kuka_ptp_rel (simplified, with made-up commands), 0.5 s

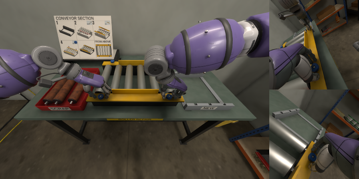R joints 140 29 -117 114 90 -104 165, 453 -168 113, 0 -1 -100, 8 -100 1, 38, tips 12 20 124, 24 73 125, 6 74 125, -10 42 60. L joints 104 64 -74 112 106 -63 -38, 453 164 112, 0 0 -100, -16 99 0, 38, tips 12 -21 124, 24 -75 125, 5 -74 124, -10 -42 60. Torso joints 368. Base. Head 0 47. Camera 184 0 446, 68 0 -73, 0 -100 0

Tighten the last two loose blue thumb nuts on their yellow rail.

R: PTP_REL {A1 7.62, A2 0.43, A3 -1.55, A4 1.09, A5 5.46, A6 0.30, A7 -2.48}
R: GRIP(40.5)
R: SET_thumb({thumb_x 1.5, thumb_y 0.5, thumb_z 1.1})
R: SET_middle({middle_x 0.0, middle_y -0.6, middle_z 1.0})
R: SET_ring({ring_x 0.0, ring_y -2.2, ring_z 3.7})
L: PTP_REL {A1 4.02, A2 0.58, A3 2.29, A4 0.47, A5 3.08, A6 -4.41, A7 2.01}
L: GRIP(40.4)
L: SET_thumb({thumb_x 1.4, thumb_y 0.1, thumb_z 0.8})
L: SET_middle({middle_x -0.1, middle_y 4.1, middle_z 0.9})
L: SET_ring({ring_x 0.1, ring_y 2.0, ring_z 5.3})
